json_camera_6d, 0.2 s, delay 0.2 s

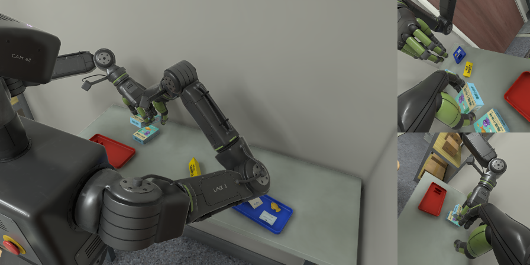R -123 -46 928, 3 67 74, -72 -50 48, 32, tips 15 24 124, 24 70 125, 6 71 125, -10 40 66, -22 39 59. L -193 -50 1053, 21 70 68, -73 -35 59, 51, tips 15 -14 124, 24 -80 125, 6 -79 126, -10 -43 56, -22 -42 51. Base. Camera 773, 1 -76 -65
{"right": {"position": [-0.123, -0.046, 0.928], "rotation": [-0.690, 0.553, -0.467, -0.723, -0.497, 0.480], "gripper": 0.032, "thumb": [0.015, 0.024, 0.124], "index": [0.024, 0.070, 0.125], "middle": [0.006, 0.071, 0.125], "ring": [-0.010, 0.040, 0.066], "little": [-0.022, 0.039, 0.059]}, "left": {"position": [-0.193, -0.050, 1.053], "rotation": [-0.650, 0.623, -0.435, -0.729, -0.351, 0.587], "gripper": 0.051, "thumb": [0.015, -0.014, 0.124], "index": [0.024, -0.080, 0.125], "middle": [0.006, -0.079, 0.126], "ring": [-0.010, -0.043, 0.056], "little": [-0.022, -0.042, 0.051]}, "base": [0.000, 0.000, 0.000]}

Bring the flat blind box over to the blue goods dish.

{"right": {"position": [-0.104, -0.048, 0.940], "rotation": [-0.853, 0.296, -0.430, -0.513, -0.628, 0.585], "gripper": 0.031, "thumb": [0.015, 0.024, 0.124], "index": [0.024, 0.070, 0.125], "middle": [0.006, 0.071, 0.125], "ring": [-0.010, 0.040, 0.066], "little": [-0.021, 0.039, 0.059]}, "left": {"position": [-0.192, -0.029, 1.041], "rotation": [-0.726, 0.665, -0.175, -0.566, -0.433, 0.701], "gripper": 0.037, "thumb": [0.016, -0.030, 0.122], "index": [0.024, -0.073, 0.125], "middle": [0.006, -0.070, 0.124], "ring": [-0.010, -0.043, 0.056], "little": [-0.022, -0.042, 0.051]}, "base": [0.000, 0.000, 0.000]}
